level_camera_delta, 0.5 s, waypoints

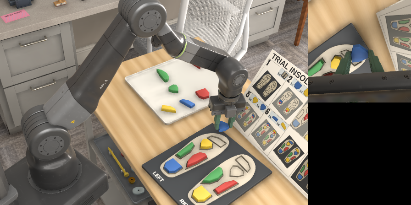R 244 1034 1014, 0 100 1, 99 0 17, 37. Base. Camera 1102, 1 68 74, 100 -1 0

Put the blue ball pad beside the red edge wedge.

R524501360499532500463 B500500500
